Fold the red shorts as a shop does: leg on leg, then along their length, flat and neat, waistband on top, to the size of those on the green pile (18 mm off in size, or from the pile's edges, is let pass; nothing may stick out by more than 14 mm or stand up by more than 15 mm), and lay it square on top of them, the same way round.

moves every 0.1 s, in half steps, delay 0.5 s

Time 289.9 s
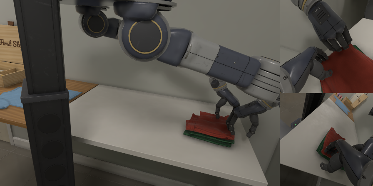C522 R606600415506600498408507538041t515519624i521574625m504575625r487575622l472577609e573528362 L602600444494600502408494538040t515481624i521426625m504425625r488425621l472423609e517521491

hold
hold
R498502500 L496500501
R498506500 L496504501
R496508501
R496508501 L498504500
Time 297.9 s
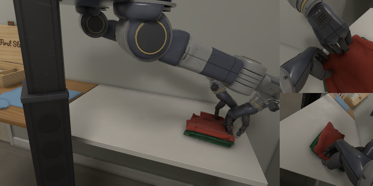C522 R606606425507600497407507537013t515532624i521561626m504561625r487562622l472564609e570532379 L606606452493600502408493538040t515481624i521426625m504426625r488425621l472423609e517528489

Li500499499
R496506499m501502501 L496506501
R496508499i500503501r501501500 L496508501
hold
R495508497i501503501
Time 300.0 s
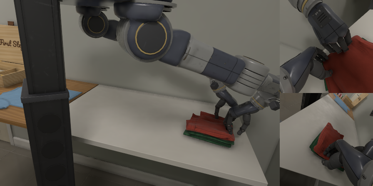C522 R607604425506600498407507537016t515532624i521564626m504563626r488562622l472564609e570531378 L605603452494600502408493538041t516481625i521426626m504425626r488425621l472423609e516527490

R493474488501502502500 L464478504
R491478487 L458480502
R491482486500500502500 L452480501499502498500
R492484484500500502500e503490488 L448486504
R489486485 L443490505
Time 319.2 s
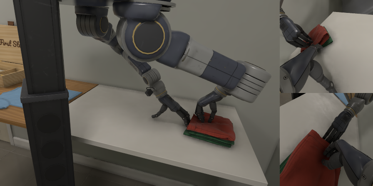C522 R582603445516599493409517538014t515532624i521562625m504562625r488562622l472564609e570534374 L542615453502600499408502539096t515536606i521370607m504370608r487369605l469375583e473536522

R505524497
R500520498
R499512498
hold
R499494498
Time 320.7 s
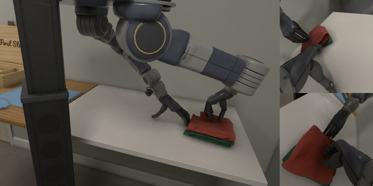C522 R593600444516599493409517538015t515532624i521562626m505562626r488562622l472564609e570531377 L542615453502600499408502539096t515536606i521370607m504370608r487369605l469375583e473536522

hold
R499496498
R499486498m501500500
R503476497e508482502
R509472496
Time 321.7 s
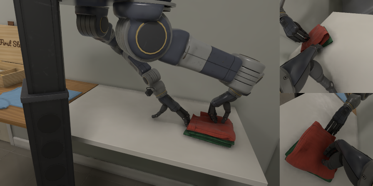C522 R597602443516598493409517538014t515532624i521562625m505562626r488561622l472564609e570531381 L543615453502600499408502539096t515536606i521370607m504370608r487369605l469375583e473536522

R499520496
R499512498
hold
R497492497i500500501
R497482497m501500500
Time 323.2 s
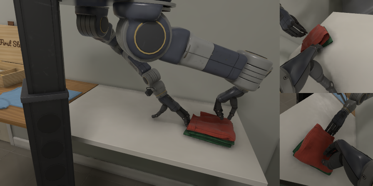C522 R600594439516598493409518538014t515532624i521561626m505561625r488561622l472564609e571528378 L542615453502600499408502539096t515536606i521370607m504370608r487369605l469375583e473536522

R482498488
hold
hold
hold
R496498499
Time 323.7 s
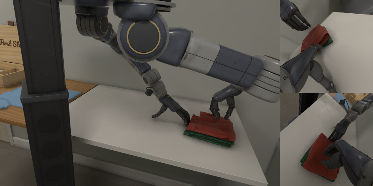C522 R590590429517598494409518538014t515532624i521561626m504561625r488561622l472564609e573527360 L542615453502600499408502539096t515536606i521370607m504370608r487369605l469375583e473536522

Rt500496500i500504500m500504500r500504500l500504500
R488500497500500502500t500488500i500512500m500512500r500513500l500512500 L491498504
R479500495t500480500i500520500m500518500r500520500l500519500 L484498508
R473500493501500504500t500481500i500518500m500515500l500516500 L481498512
R471500491502500507500i500511499m500512500r500511500l501509500 L480498516
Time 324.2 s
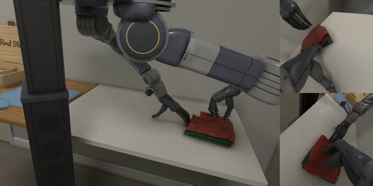C522 R589590428516598493409517538014t515532624i521561626m504561625r488561622l472564609e573528357 L543615453502600499408502539096t515536606i521370607m504370608r487369605l469375583e473536522

R469502492502500507500l500505500e497506487 L479496518
R467504492502500507500e497506487 L481494520
R469504492502500507500 L484494525
R468506494504500507500 L485494527
R470510497504500507500 L487492530
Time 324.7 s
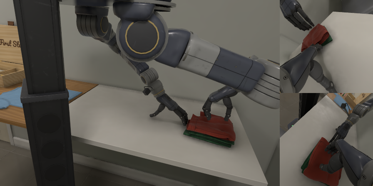C522 R585590427513599494409515538053t515512625i521582626m504580625r488581622l472583610e572529355 L540615455502600499408502539096t515536606i521370607m504370608r487369605l469375583e470535524

R474512496502500509500 L489492528
R478514497502500509500 L491492529
R480514497502500507500 L493492527
R484516498503500505500 L494492525
R488518497501500504500 L496492524
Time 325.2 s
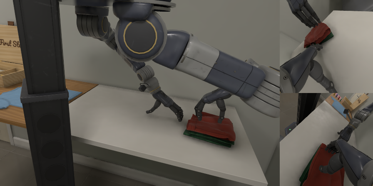C522 R576592426507600497408508539060t515509624i521584625m504584625r488584622l472587610e571532351 L535613461502600499408502539096t515536606i521370607m504370608r487369605l469375583e464531527

R492518498 L497492522
R494518499 L498494518
R494516499e498502500 L499494514
R496514499 L498496510
L499498504
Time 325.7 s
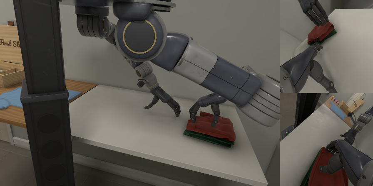C522 R571596426501600499408501539060t515509624i521584625m504584625r488584622l472587610e569537349 L534611469502600499408502539096t515536606i521370607m504370608r487369605l469375583e461523529

hold
hold
hold
hold
hold
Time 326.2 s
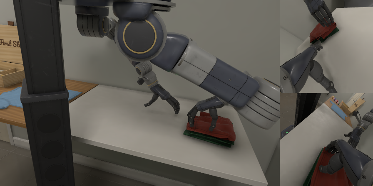C522 R570601426500600499408500539060t515509624i521584625m504584625r488584622l472587610e568539350 L534610473502600499408502539096t515536606i521370607m504370608r487369605l469375583e461517530

R500500498
L499498498
R499498498
R499498498
L499500498
R499500498
R498510500
R498518500
R498522500
R499520498
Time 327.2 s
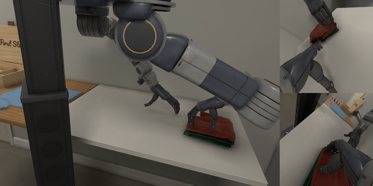C522 R570601425500600499408500539060t515509624i521584625m504584625r488584622l472587610e568539350 L534610473502600499408502539096t515536606i521370607m504370608r487369605l469375583e461517530

R499518498
R499514498
R500510500m501500500
hold
hold
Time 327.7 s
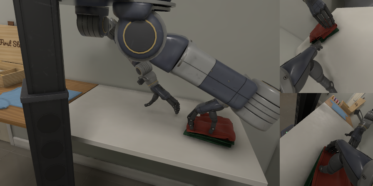C522 R570604425500600499408500539060t515509624i521584625m504584625r488584622l472587610e567540350 L534610473502600499408502539096t515536606i521370607m504370608r487369605l469375583e461517530

Ri499500501m500501500
R499504498
Rt499500500r500501500
R499506498
hold
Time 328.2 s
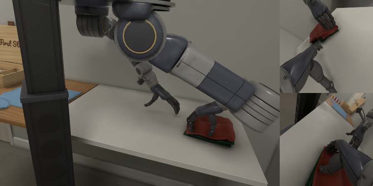C522 R570606425500600499408500539060t515509624i521584625m504584625r488584622l472587610e567542351 L534610473502600499408502539096t515536606i521370607m504370608r487369605l469375583e461517530

R500506500
Ri501501499r499500499
R498506500m500500501
hold
Rt500499500
R500506498r500501501
hold
Rt501500500r500500501
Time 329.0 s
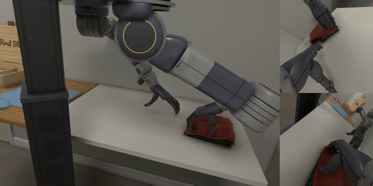C522 R570607425500600499408500539060t515510624i521584625m504585625r488585621l472587610e567542351 L534610473502600499408502539096t515536606i521370607m504370608r487369605l469375583e461517530

hold
R498508500i500499500
Ri500499501
hold
R500506498
hold
R498498500500500500500
R498496500t500499501i499500500
R500492498502502499500
R503484497m499501500
R505476495i500500499
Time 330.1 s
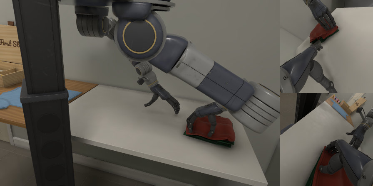C522 R570607425500600499408500539060t515509624i521584626m504584625r487585622l472587610e566542351 L534610473502600499408502539096t515536606i521370607m504370608r487369605l469375583e461517530

R514472493t500502500m500499500r500494500l500495500
R523476491t500509499i500496500m501496499
R528492488t501516498i500493500m501494499
R527508490t500498499i501501500m500501500r500504500l500505499
R518518492
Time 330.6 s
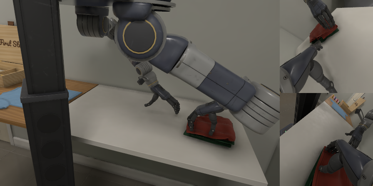C522 R571604425500600500408500539061t515509625i520584626m504585626r487585622l472587610e566542349 L534610473502600499408502539096t515536606i521370607m504370608r487369605l469375583e461517530

R507524496
R500526498i500502500l500501500e500504508
R499522498
R499516498
R498514500
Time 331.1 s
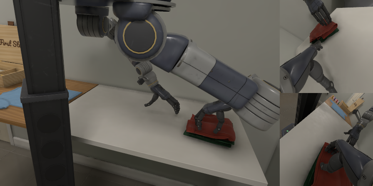C522 R577602423500600500408500539051t516516624i521581625m504582625r487582622l472585609e567540350 L534610473502600499408502539096t515536606i521370607m504370608r487369605l469375583e461517530

Rt500498501r500501500
Rt500497501
hold
Ri500502500m500502500r501502499
R499498498t499497500
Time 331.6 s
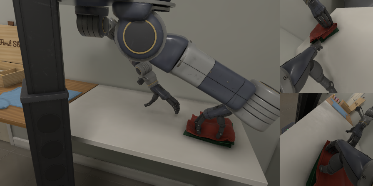C522 R578607423500600501408500539058t515511624i521583625m504584625r487584622l472587609e567541351 L534610473502600499408502539096t515536606i521370607m504370608r487369605l469375583e461517530

R499488498t499496500i500502501m500502501
R498478500i500502501r500501500
R500470502r499500501
R499468504r499499501
R500472510t501500500i500499500m500499500
R500474518t501502499i500499499r500499500
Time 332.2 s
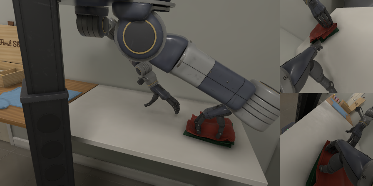C522 R578606423500600501408500539059t515510625i521584625m504584625r488586621l472587609e567541351 L534610473502600499408502539096t515536606i521370607m504370608r487369605l469375583e461517530

R502476525
R503478532t500501500e511480531
R503480538
R502484544
R501488548
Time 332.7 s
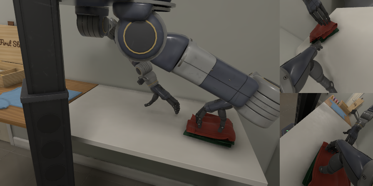C522 R578599425500600500408500539063t515507625i521585626m504585626r487585622l472587609e568538351 L534610473502600499408502539096t515536606i521370607m504370608r487369605l469375583e461517530

R501492548
R501498546
R503502540
R502506535
R501510529
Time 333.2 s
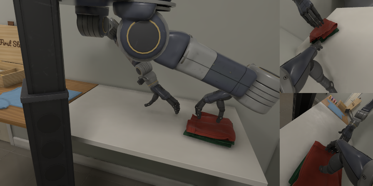C522 R579594435500600500408500539061t515509624i521584625m504585626r487585622l472587609e571535360 L534610473502600499408502539096t515536606i521370607m504370608r487369605l469375583e461517530

R499514520
R499516512
R499514506
R500508500
R499504498
